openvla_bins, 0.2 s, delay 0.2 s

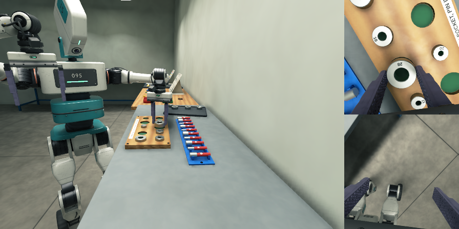R -486 -55 643, -2 96 29, -81 15 -56, 128. L -69 41 956, -2 96 29, -97 -9 23, 58. Base. Camera 367, 2 -96 -29

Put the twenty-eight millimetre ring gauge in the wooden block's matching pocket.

128 128 128 128 128 128 255 128 130 129 128 128 128 96 128 128 128
